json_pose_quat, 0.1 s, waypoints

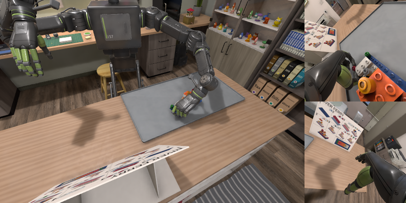R 485 -261 1116, 0 0 -100, 100 0 0, 96, tips 15 -12 123, 21 106 124, 4 106 125, -13 107 122, -28 104 102. L 570 288 813, 2 -2 -100, -25 97 -2, 9, tips 16 -30 106, 20 -63 108, 6 -44 63, -10 -43 56, -22 -42 51. Base. Camera 1009 51 1390, -69 13 -71, 17 99 1
{"right": {"position": [0.485, -0.261, 1.116], "rotation": [0.001, -0.707, -0.707, 0.001], "gripper": 0.096, "thumb": [0.015, -0.012, 0.123], "index": [0.021, 0.106, 0.124], "middle": [0.004, 0.106, 0.125], "ring": [-0.013, 0.107, 0.122], "little": [-0.028, 0.104, 0.102]}, "left": {"position": [0.570, 0.288, 0.813], "rotation": [0.011, -0.129, 0.992, -0.009], "gripper": 0.009, "thumb": [0.016, -0.030, 0.106], "index": [0.020, -0.063, 0.108], "middle": [0.006, -0.044, 0.063], "ring": [-0.010, -0.043, 0.056], "little": [-0.022, -0.042, 0.051]}, "base": [0.000, 0.000, 0.000]}

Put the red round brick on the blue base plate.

{"right": {"rotation": [0.001, -0.707, -0.707, 0.000]}, "left": {"position": [0.570, 0.288, 0.817], "gripper": 0.010, "thumb": [0.016, -0.028, 0.107], "index": [0.019, -0.064, 0.108], "middle": [0.006, -0.044, 0.064], "ring": [-0.011, -0.042, 0.057]}}
